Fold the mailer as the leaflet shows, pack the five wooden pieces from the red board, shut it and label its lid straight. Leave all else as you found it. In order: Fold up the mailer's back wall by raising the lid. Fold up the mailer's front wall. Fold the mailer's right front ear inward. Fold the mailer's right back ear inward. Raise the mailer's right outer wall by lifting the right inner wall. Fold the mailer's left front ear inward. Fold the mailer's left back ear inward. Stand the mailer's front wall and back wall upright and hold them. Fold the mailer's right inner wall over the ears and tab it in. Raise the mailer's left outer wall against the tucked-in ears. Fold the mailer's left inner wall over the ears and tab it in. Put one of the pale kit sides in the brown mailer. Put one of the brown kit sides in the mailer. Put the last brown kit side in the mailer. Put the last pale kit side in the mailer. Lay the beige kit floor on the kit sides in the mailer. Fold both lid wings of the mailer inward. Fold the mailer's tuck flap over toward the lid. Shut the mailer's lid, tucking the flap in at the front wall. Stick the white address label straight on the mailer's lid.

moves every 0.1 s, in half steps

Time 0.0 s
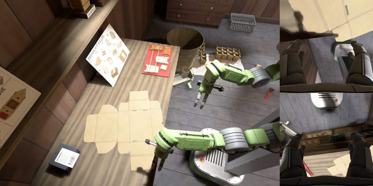C555 R590711388500600500459500409126t518426647i518574647m482574647r482426647e662676396 L522723305500600500541500591126t518574647i518426647m482426647r482574647e597675307

R503498500 L503498500
B503504503
B510513509
R500500500 B520526518
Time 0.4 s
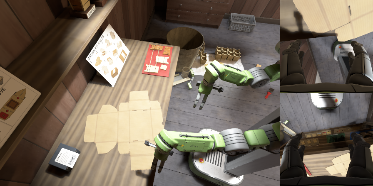C555 R587710385499600500461499408126t518426647i518574647m482574647r482426647e659676394 L520722301500600499540501592126t518574647i518426647m482426647r482574647e595675305

B528537526
B533544530
L490508493 B533545531
B530541528
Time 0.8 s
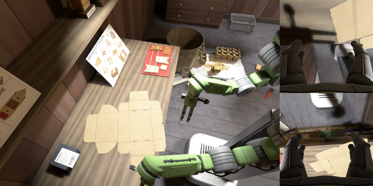C555 R561711364501600500469500405126t518426647i518574647m482574647r482426647e636676382 L502724274501600500531500595126t518574647i518426647m482426647r482574647e580675287

B524532523
B516520515
B506508506
R510498510
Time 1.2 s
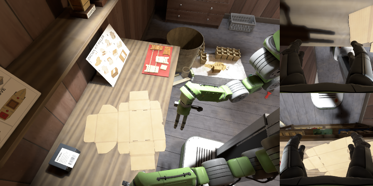C555 R553711356500600500472500404126t518426647i518574647m482574647r482426647e624676374 L497723264500600500528500596126t518574647i518426647m482426647r482574647e573675277

hold
hold
hold
hold
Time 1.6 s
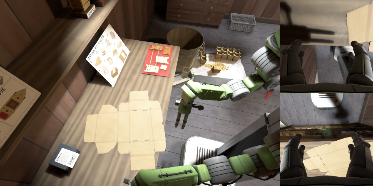C555 R554711357500600500472500404126t518426647i518574647m482574647r482426647e624676374 L498723265500600500528500596126t518574647i518426647m482426647r482574647e573675277

hold
hold
hold
hold
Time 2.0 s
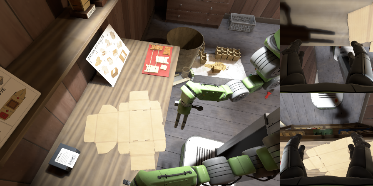C555 R554711356500600500472500404126t518426647i518574647m482574647r482426647e624676374 L498723264500600500528500596126t518574647i518426647m482426647r482574647e573675277

hold
R499500504501500501500
R493502510504500501500
R489504520509500503500
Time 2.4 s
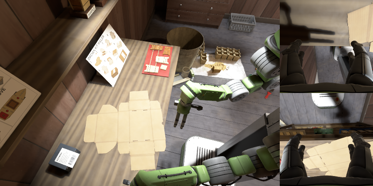C555 R553711358500600502472502404126t518426647i518574647m482574647r482426647e623676374 L498723264500600500528500596126t518574647i518426647m482426647r482574647e572675277

R484506534514498505500
R480508547519498507500
R473506557523498508500e490506499
R466504567527496509500e490502502
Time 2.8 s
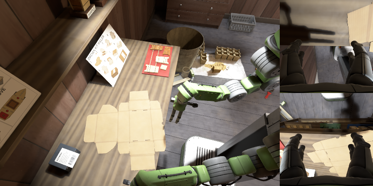C555 R547713369495598517473515405126t518426647i518574647m482574647r482426647e622677374 L498723264500600500528500596126t518574647i518426647m482426647r482574647e573675277

R460502576533494512500e489504500
R455498584537494513500e487506502
R451492592540494513500
R445482597546492513500
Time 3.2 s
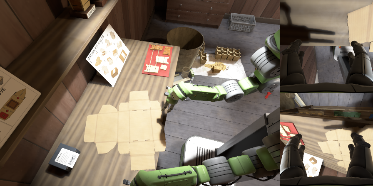C555 R536712388486590542476538411126t518426647i518574647m482574647r482426647e619678375 L498723264500600500528500596126t518574647i518426647m482426647r482574647e573675277

R441472602550490515500
R437462603553486515500e480508503
R433452602555484514500e480504503
R430444596557482513500e477506506
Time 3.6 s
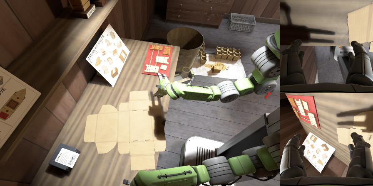C555 R522703411473566570479567429126t518426647i518574647m482574647r482426647e614680375 L498723264500600500528500596126t518574647i518426647m482426647r482574647e573675277

R425434589558480512500
R420426578561476512500
R416422564562472510500
R413420550564468506500
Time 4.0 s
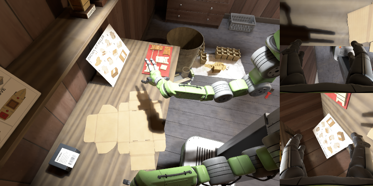C555 R504686427456529585484591461126t518426647i518574647m482574647r482426647e608682377 L498723264500600500528500596126t518574647i518426647m482426647r482574647e573675277

R410422533562466502500
R407428519562462499500
R405436500561458495500
R405450486561456492500
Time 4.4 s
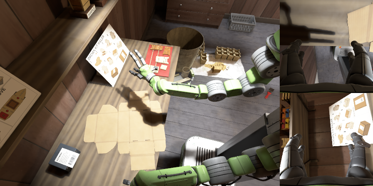C555 R482671429435494575493600501126t518426647i518574647m482574647r482426647e601683379 L498723264500600500528500596126t518574647i518426647m482426647r482574647e573675277

R405462472559454487500
R409478459556454482500
R416490449555452481500
R421502441555450478500
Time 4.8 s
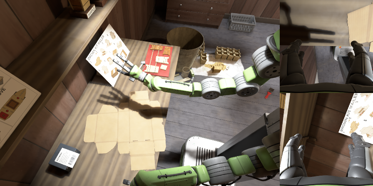C555 R462667419413480544499591541126t518426647i518574647m482574647r482426647e595683383 L498723264500600500528500596126t518574647i518426647m482426647r482574647e573675277

R429514438553452473500
R441524438553454471500
R452532440554456466500e469478520
R464542448553458462500e469476520
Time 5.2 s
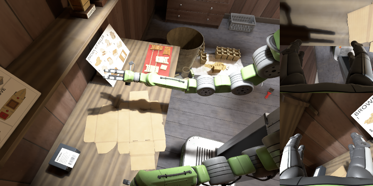C555 R449673405401491508500569573126t518426647i518574647m482574647r482426647e588680387 L498723264500600500528500596126t518574647i518426647m482426647r482574647e573675277

R475550459552462461500
R485560475549468458500
R496562490547472457500
R507564507546476455500
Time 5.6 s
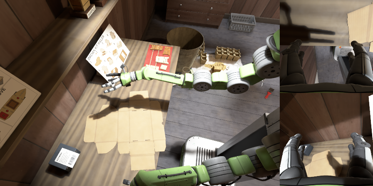C555 R446687400403523488498539592126t518426647i518574647m482574647r482426647e583673391 L498723264500600500528500596126t518574647i518426647m482426647r482574647e573675277

R515560522542482457500
R520558534539486457500
R529552542536490460500
R534544549533494463500
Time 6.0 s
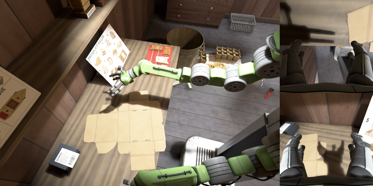C555 R450700408416554490496512599126t518426647i518574647m482574647r482426647e578665394 L498723264500600500528500596126t518574647i518426647m482426647r482574647e573675277

R535538550530496463500
R535530550528498465500
R535522547522500471500
R533518543519502474500
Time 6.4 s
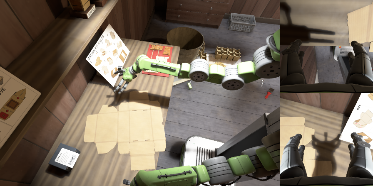C555 R458708419431573501496495600126t518426647i518574647m482574647r482426647e576659397 L498723264500600500528500596126t518574647i518426647m482426647r482574647e573675277

R529512539515502478500
R525508529512502484500
R519502521510502487500
R513502512505500491500
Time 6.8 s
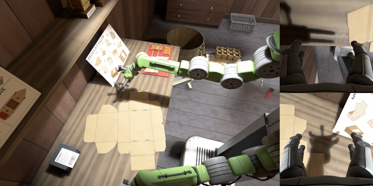C555 R462710425440580508496487599126t518426647i518574647m482574647r482426647e575656398 L498723264500600500528500596126t518574647i518426647m482426647r482574647e573675277

R506498506503500497500
R504498501
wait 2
Re493552502
Re493552502
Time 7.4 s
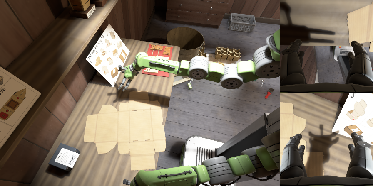C555 R463710425441580509496486599126t518426647i518574647m482574647r482426647e574655398 L498723264500600500528500596126t518574647i518426647m482426647r482574647e573675277

hold
R506496500
hold
hold
hold
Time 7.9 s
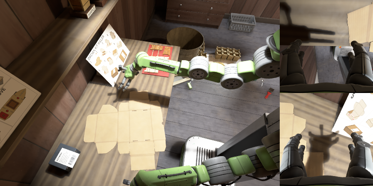C555 R463709425441580509496486599126t518426647i518574647m482574647r482426647e575655398 L498723264500600500528500596126t518574647i518426647m482426647r482574647e573675277

L479474519496494516500
L457450539495486531500
L446444551494482538500
L443454553494482541500
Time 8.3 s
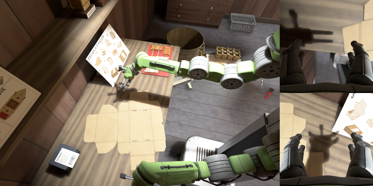C555 R463709425441580509496486599126t518426647i518574647m482574647r482426647e575655398 L490715271483598496519507598126t518574647i518426647m482426647r482574647e574676280

L437464556495482545500
L435474556497482547500
L433490558498482548500
L437500554498484545500
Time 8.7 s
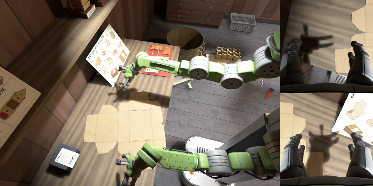C555 R463709425441580509496486599126t518426647i518574647m482574647r482426647e575655398 L474709283453587489502514599126t518574647i518426647m482426647r482574647e576682286

L461502535499490530500
L488498513
hold
hold
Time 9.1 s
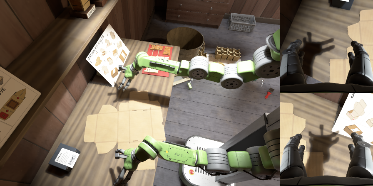C555 R463709425441580509496486599126t518426647i518574647m482574647r482426647e575655398 L469709287442581486496514599126t518574647i518426647m482426647r482574647e578685288

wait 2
L503500500
hold
L504498499
hold
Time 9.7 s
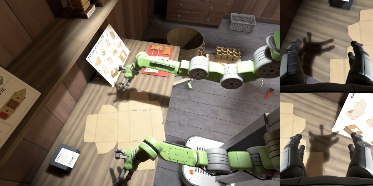C555 R463709425441580509496486599126t518426647i518574647m482574647r482426647e575655398 L469710287442581486496514599126t518574647i518426647m482426647r482574647e578685288

hold
L501500499
R503508500e494508503 L501510499e496516501
R503524500e496524501 L503524500e496532501
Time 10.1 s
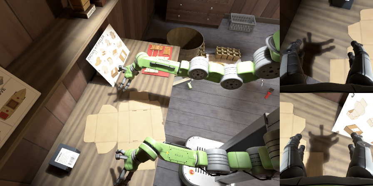C555 R463711425441580509496486599126t518426647i518574647m482574647r482426647e575656398 L469711287442581486496514599126t518574647i518426647m482426647r482574647e578686288

R503538500e496538501 L501538501e496542501
R501538499e496538501 L501538501e496540501
R503532500e496532501 L503532500e499534501
R503514500e496514501 L503514500e499516499
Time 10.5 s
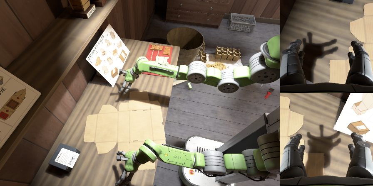C555 R463719425441580509496486599126t518426647i518574647m482574647r482426647e575664398 L469719287442581486496514599126t518574647i518426647m482426647r482574647e578694288

Re496502501 Le499502499
hold
hold
hold
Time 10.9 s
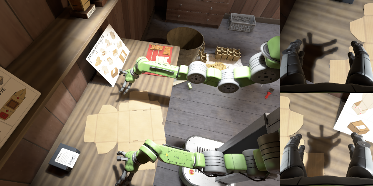C555 R463719425441580509496486599126t518426647i518574647m482574647r482426647e575665398 L469719287442581486496514599126t518574647i518426647m482426647r482574647e578695288

R508526494e503530497 L507528507e496498501
R517554488e503528497 L514554514499500501500e521524504
R520570488 L517568514
R514560491 L513562510
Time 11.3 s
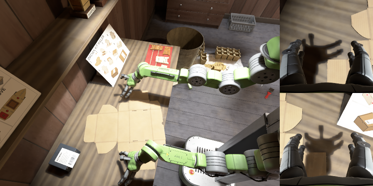C555 R465730423441580509496486599126t518426647i518574647m482574647r482426647e576669397 L471730289442580486496514599126t518574647i518426647m482426647r482574647e582699288

R510552496 L509552505
R504536499 L503536503
R503518500 L501518501
L503506500
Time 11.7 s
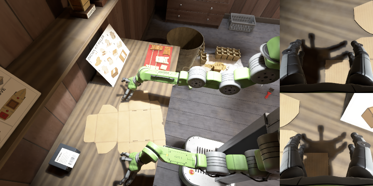C555 R466737423441580509496486599126t518426647i518574647m482574647r482426647e577673397 L472737290442580486496514599126t518574647i518426647m482426647r482574647e584701288

hold
hold
hold
hold
R503502500 L500500500
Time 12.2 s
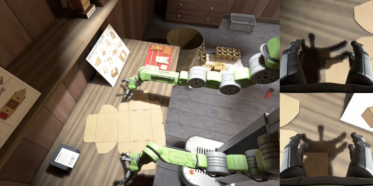C555 R466737423441580509496486599126t518426647i518574647m482574647r482426647e577673397 L472737290442580486496514599126t518574647i518426647m482426647r482574647e584701288

R503506500 L500506500
R503508500 L501510499
R503508500 L503510500
R503510500 L503508500
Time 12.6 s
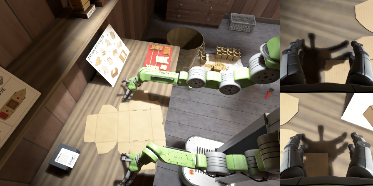C555 R466739423441580509496486599126t518426647i518574647m482574647r482426647e576674397 L472739290442580486496514599126t518574647i518426647m482426647r482574647e584702288

R503510500 L503510500
R501514499 L503516500
R501500499 L500500500500500500500
hold
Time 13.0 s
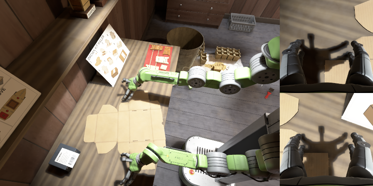C555 R466739423441580508496487599126t518426647i518574647m482574647r482426646e576673397 L472739290441580487495513599126t518574647i518426647m482426647r482574647e584702288

L500498500
hold
hold
hold
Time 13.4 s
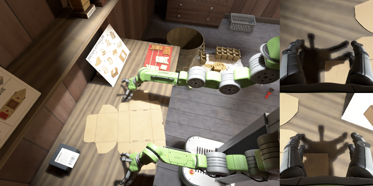C555 R466739423441580508496487599126t518426647i518574647m482574647r482425646e576673397 L472739290441580487495513599126t518574647i518426647m482426647r482574646e584702288

R508500494 L507500504497500500500
R511500491r500501501e508512494 L510502510496500499500
R511502494e507512496
Re501506499 L506504503
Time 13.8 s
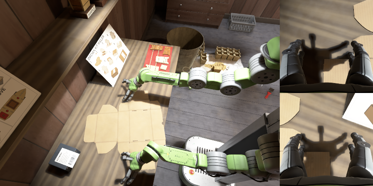C555 R467739422441580509496486599126t518426647i518574647m482574647r482426647e578675396 L473739291442580485495515599126t518574647i518426647m482426647r482573647e585702288

L504504501
hold
Rr500500499 B499500500
B493497501
Lr500501500 B485492502
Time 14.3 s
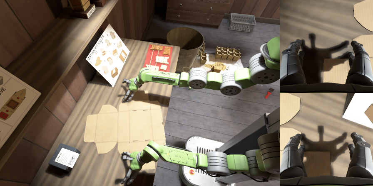C555 R467739422441580508496487599126t518426647i518574647m482574647r482426647e579675396 L473739291442580486495514599126t518574647i518426647m482426647r482574647e586702288

Lr500501500 B481490502
R513500501503498500500 B486494501
hold
Lr500499500
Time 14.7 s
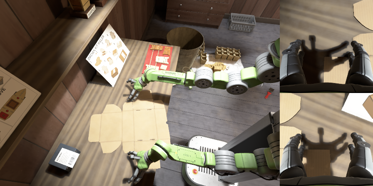C555 R476738422440580508495486599126t518426647i518574647m482574647r482426646e585675397 L482738292441580485495515599126t518574647i518426647m482426647r482575647e592702289

hold
hold
Rr500501501 Lr500497501
hold
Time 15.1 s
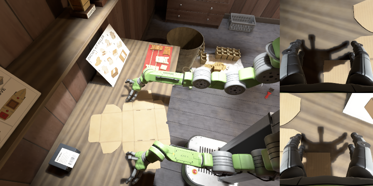C555 R473739422441580508495486599126t518426647i518574647m482574647r482425646e584675397 L480739291442580486495514599126t518574647i518426647m482426647r482577645e592702289

Lr500495502
hold
Lr500495502
R501498499500500500500r500502501 L501500499500500500500
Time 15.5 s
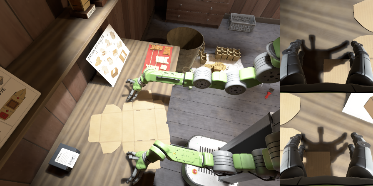C555 R474739422441580508495486599126t518426647i518574647m482574647r482425646e584675397 L480739292442580485495514599126t518574647i518426647m482426647r482576646e592702289

R500500503 L501500501
R502502507 L501502504500500500500r500495502
R520502511501504499500r500502501e511520500 L500502511500504497500
R544502515503510494500e531532494 L500502517500510494500
